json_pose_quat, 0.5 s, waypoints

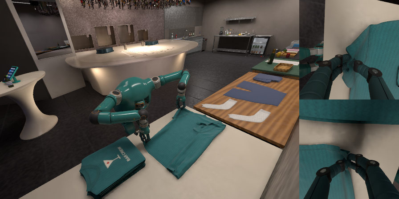R 490 -229 45, 0 0 -100, -100 -8 1, 0, tips 0 -7 146, 12 5 147, -12 5 147. L 410 262 67, 0 1 -100, 99 12 0, 0, tips 0 8 146, 12 -6 147, -12 -6 147. Base. Camera 1101 -626 788, -70 53 -48, 63 77 -6
{"right": {"position": [0.490, -0.229, 0.045], "rotation": [0.002, 0.735, -0.678, -0.001], "gripper": 0.000, "thumb": [0.000, -0.007, 0.146], "index": [0.012, 0.005, 0.147], "middle": [-0.012, 0.005, 0.147]}, "left": {"position": [0.410, 0.262, 0.067], "rotation": [0.003, -0.664, -0.748, -0.002], "gripper": 0.000, "thumb": [0.000, 0.008, 0.146], "index": [0.012, -0.006, 0.147], "middle": [-0.012, -0.006, 0.147]}, "base": [0.000, 0.000, 0.000]}

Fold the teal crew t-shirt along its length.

{"right": {"position": [0.493, -0.229, 0.056], "thumb": [0.000, 0.020, 0.128], "index": [0.012, -0.017, 0.135], "middle": [-0.012, -0.018, 0.135]}, "left": {"position": [0.418, 0.262, 0.086], "rotation": [0.003, -0.665, -0.747, -0.002], "thumb": [0.000, -0.021, 0.128], "index": [0.012, 0.017, 0.135], "middle": [-0.012, 0.017, 0.134]}}
